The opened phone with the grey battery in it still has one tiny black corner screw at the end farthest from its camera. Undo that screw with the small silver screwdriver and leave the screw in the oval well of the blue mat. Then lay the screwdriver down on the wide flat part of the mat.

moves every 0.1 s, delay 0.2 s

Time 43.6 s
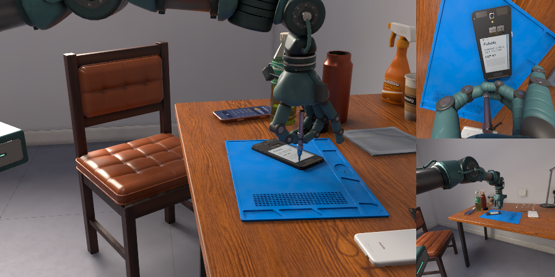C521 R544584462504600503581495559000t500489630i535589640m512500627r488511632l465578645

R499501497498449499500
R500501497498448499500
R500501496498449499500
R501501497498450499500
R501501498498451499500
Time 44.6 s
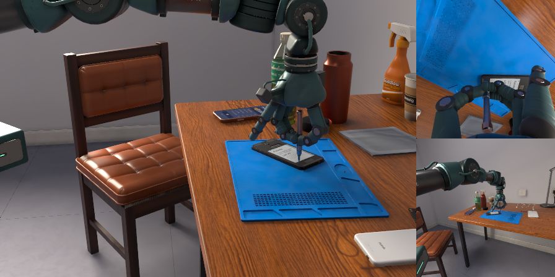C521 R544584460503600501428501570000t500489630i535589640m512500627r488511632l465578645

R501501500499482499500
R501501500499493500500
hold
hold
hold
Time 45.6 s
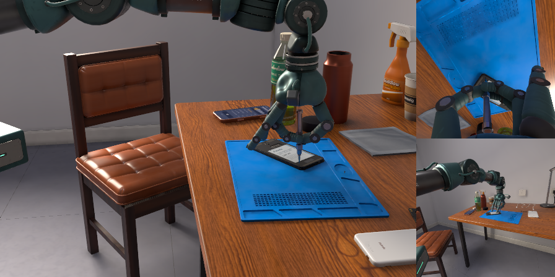C521 R544584459504600500405503530000t500489630i535589640m512500627r488511632l465578645

hold
hold
R500500501500512500500
R499500501500526500500
R498500502501540500500
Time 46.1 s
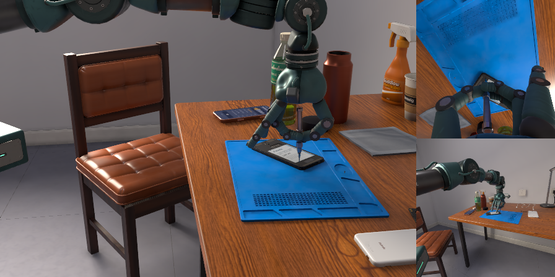C521 R544583459504600500405504531000t500489630i535589640m512500627r488511632l465578645

R498500501502547500500
R498500502503551501500
R499500502503552501500
R499500502503552501500
R500500502502553500500
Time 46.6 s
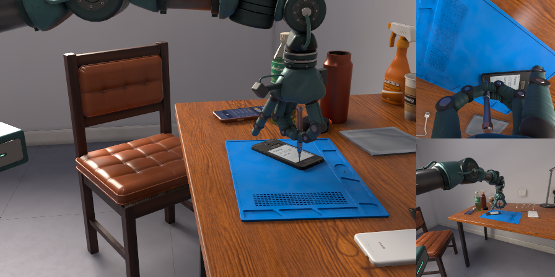C521 R544583460503600500451501587000t500489630i535589640m512500627r488511632l465578645

R500500502502553500500
R500500503502553500500
R501500502503553500500
R501500503503555500500
R502500502503556500500
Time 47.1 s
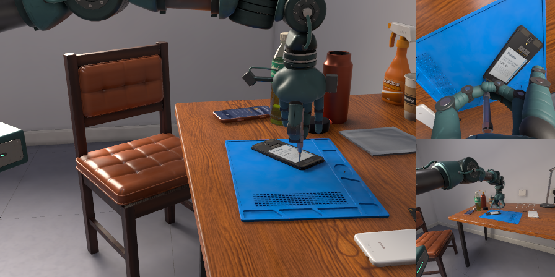C521 R544583461503600501538498592000t500489630i535589640m512500627r488511632l465578645

R502500502503556500500
R503500501503556500500
R503500501502556500500
R503500500502556500500
R502500500502556500500
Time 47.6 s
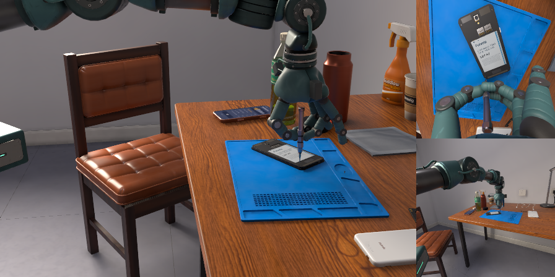C521 R545583462505600502598495521000t500489630i535589640m512500627r488511632l465578645

R502500499502556500500
R502501499502557499500
R502501498503557499500
R501500498503557499500
R501500497503556499500
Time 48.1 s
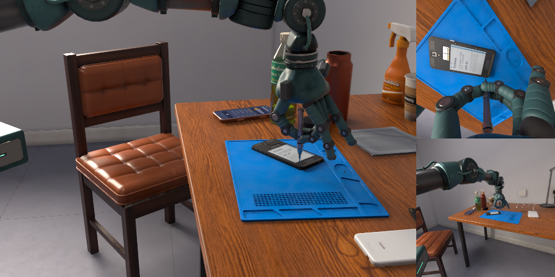C521 R546583462507600500573495431000t500489630i535589640m512500627r488511632l465578645

R501500498502556499500
R501500497503556500500
R500501498503556500500
R499501497503556499500
R498500498503556499500
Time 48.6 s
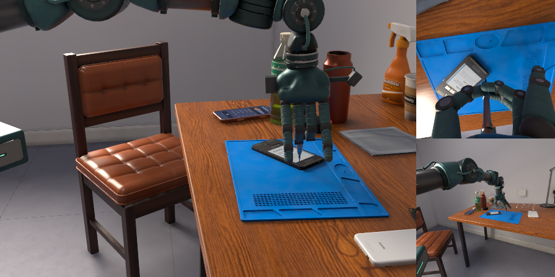C521 R546583461507600499485500401000t500489630i535589640m512500627r488511632l465578645

R498501497503557500500
R498501498503555500500
R498501499503548500500
R498500499502537500500
R499502499501521500500
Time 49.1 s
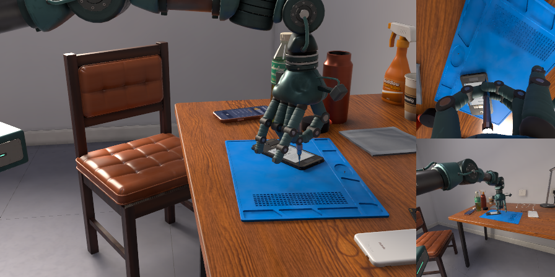C521 R545584460506600497410504456000t500489630i535589640m512500627r488511632l465578645

R500503500501508500500
hold
R500501500
hold
hold
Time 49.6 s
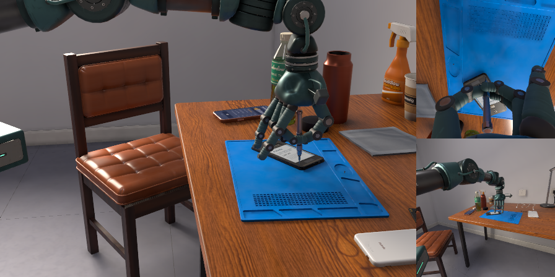C521 R545584460505600498402505481000t500489630i535589640m512500627r488511632l465578645

R500501500499487500500
R501501500498473500500
R502501501497459500500
R502501502497451500500
R502501503497446501500
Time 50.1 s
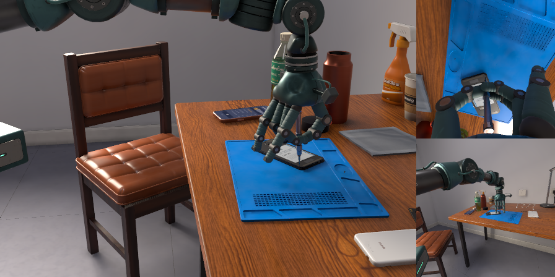C521 R545584460506600498409504458000t500489630i535589640m512500627r488511632l465578645

R502500502497444501500
R502501503497444500500t500512492r500482488
R501501502497444500500
R500501503497444500500
R499501503497445501500
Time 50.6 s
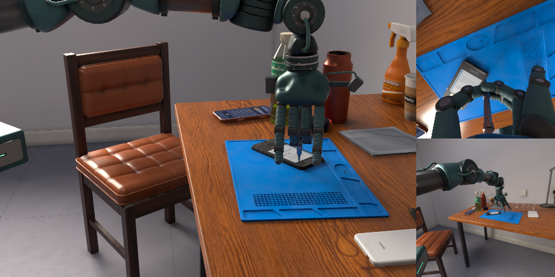C521 R546584461507600498480500402000t500489630i535589640m512500627r488511632l465578645

R499501502497444501500
R499501502497444501500
R499501501498444500500
R498501501498444500500
R497501500498445501500
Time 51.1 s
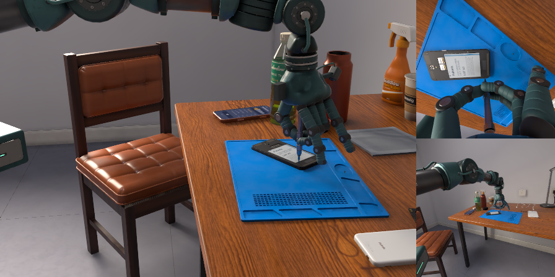C521 R546584462507600500569495428000t500489630i535589640m512500627r488511632l465578645

R497501501498444501500
R498501500498444500500
R498501499498444500500
R497501499498445500500
R497501498498445500500
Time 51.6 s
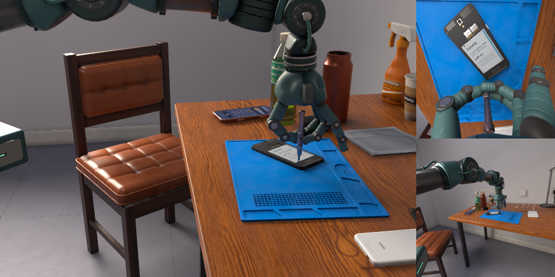C521 R545584462505600502599494516000t500489630i535589640m512500627r488511632l465578645

R498501498498445500500
R498501498497445500500
R499501498497446500500
R499501498497447500500
R500501497498447500500
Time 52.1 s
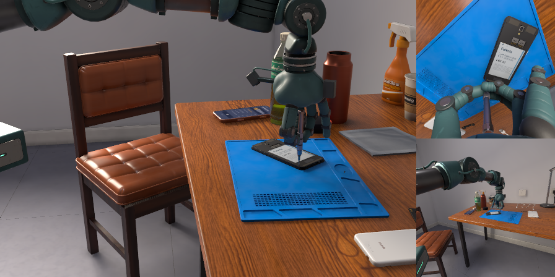C521 R543584462503600502544497590000t500489630i535589640m512500627r488511632l465578645

R500500498498448500500
R501500497497448500500
R501501498497448500500
R502501498497447499500
R502500498498449499500
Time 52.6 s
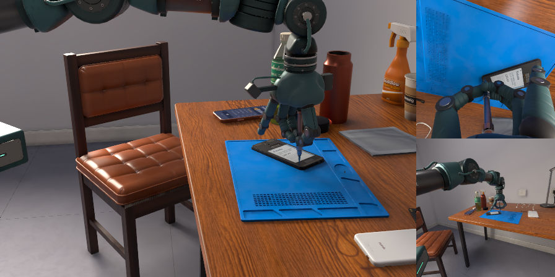C521 R544585460502600500456501590000t500489630i535589640m512500627r488511632l465578645

R501500499498456500500
R501500499498466500500
R501499501498479500500
R501498500
R500496500
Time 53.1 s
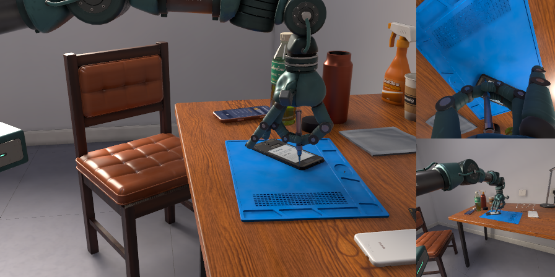C521 R544584459503600499407504537000t500489630i535589640m512500627r488511632l465578645

R500495499
R500496500
hold
hold
R499500500501511501500
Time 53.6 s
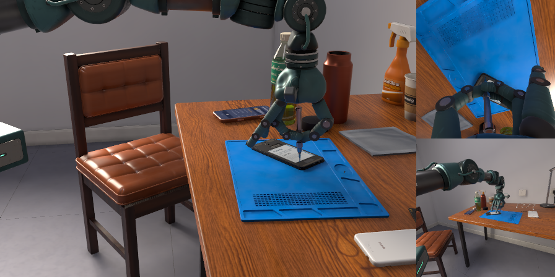C521 R544583460503600498406504534000t500489630i535589640m512500627r488511632l465578645

R499500501502524502500
R498500501503537502500
R498500502503544501500r500482489
R498499501502548501500
R499501503502549501500
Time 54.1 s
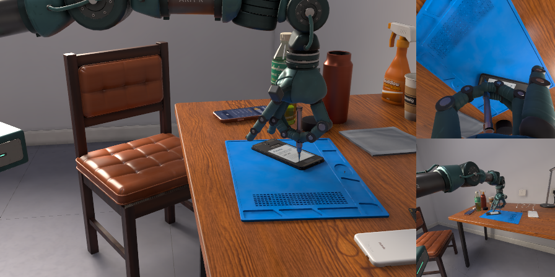C521 R544583460501600500424501565000t500489630i535589640m512500627r488511632l465578645

R500501502502550501500
R500500502502551501500
R500500502502551501500
R500500503502552500500
R501499502502553500500
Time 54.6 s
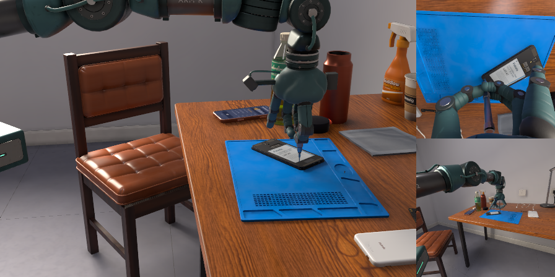C521 R544583461501600503499497600000t500489630i535589640m512500627r488511632l465578645

R502500502502554500500
R502501501502556501500
R502500502501555501500
R503500501501555500500
R503501502501555500500
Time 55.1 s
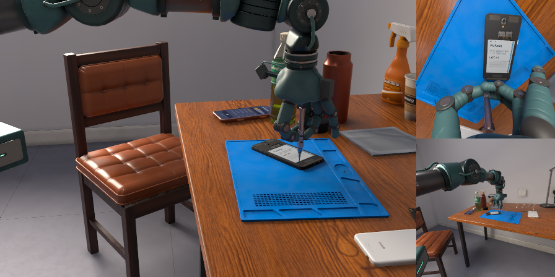C521 R544583462503600504579495561000t500489630i535589640m512500627r488511632l465578645

R503500500501556500500
R503501501501556500500
R503500500501556499500
R502501499501554499500
R502500498501555499500
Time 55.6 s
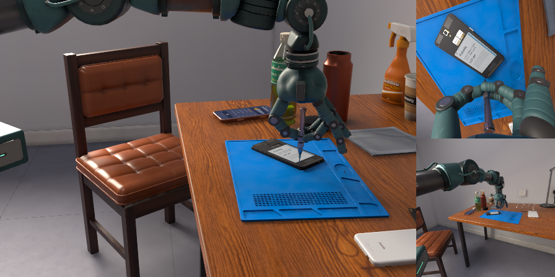C521 R546583462505600501595495470000t500489630i535589640m512500627r488511632l465578645

R502500498501554499500
R501500498501547499500
R500501498501537499500
R500502499500521500500
R500502500500508500500
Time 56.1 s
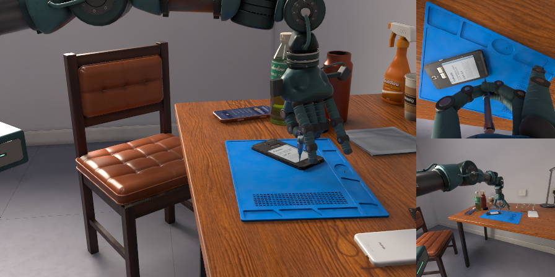C521 R546583461506600498537495407000t500489630i535589640m512500627r488511632l465578645

R500503501
R500501500
hold
R500501500
hold
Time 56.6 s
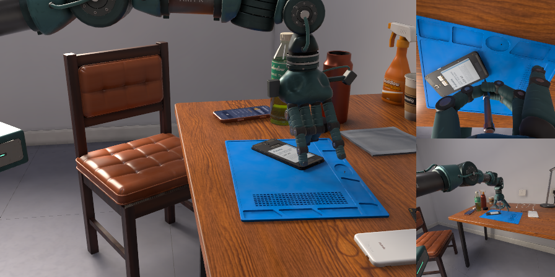C521 R547584461506600497525496403000t500489630i535589640m512500627r488511632l465578645

hold
R500501500500489500500
R500501501501477501500
R499501501500465501500
R499502501499458501500t500513491r500483490
R499501502499453501500
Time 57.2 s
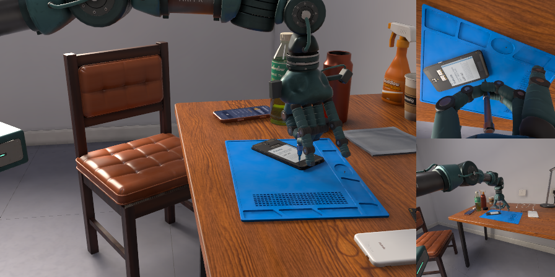C521 R547584462506600499544496410000t500489630i535589640m512500627r488511632l465578645

R498501501499452501500
R498501501499452501500
R498501501499453500500
R498501500499453500500
R497501500499453500500
